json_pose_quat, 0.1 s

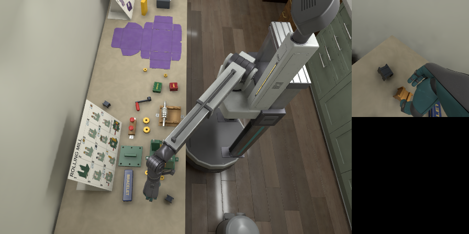R 525 632 64, -3 -15 -99, 21 97 -15, 44, tips 15 18 122, 21 77 123, 4 77 123, -13 77 119, -27 79 107. Base. Camera 506 878 1370, -7 -47 -88, -100 3 6
{"arm": {"position": [0.525, 0.632, 0.064], "rotation": [0.007, -0.105, -0.991, 0.077], "gripper": 0.044, "thumb": [0.015, 0.018, 0.122], "index": [0.021, 0.077, 0.123], "middle": [0.004, 0.077, 0.123], "ring": [-0.013, 0.077, 0.119], "little": [-0.027, 0.079, 0.107]}, "base": [0.000, 0.000, 0.000]}

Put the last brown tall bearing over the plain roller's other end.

{"arm": {"position": [0.526, 0.630, 0.045], "rotation": [0.006, -0.104, -0.992, 0.077], "gripper": 0.041, "thumb": [0.015, 0.019, 0.122], "index": [0.021, 0.075, 0.123], "middle": [0.004, 0.075, 0.123], "ring": [-0.013, 0.073, 0.119], "little": [-0.027, 0.075, 0.108]}}
